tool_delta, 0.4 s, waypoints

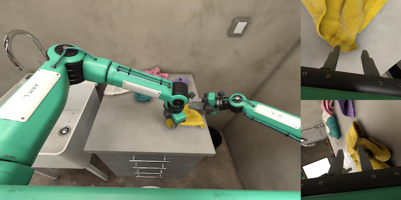R 217 534 439, -85 42 32, 39 91 -16, 32. L 104 543 335, 1 100 5, 41 4 -91, 47. Base. Camera 1457, 0 75 66, 100 0 0

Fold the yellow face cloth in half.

R500500500 L500501508503497523500 B500500500
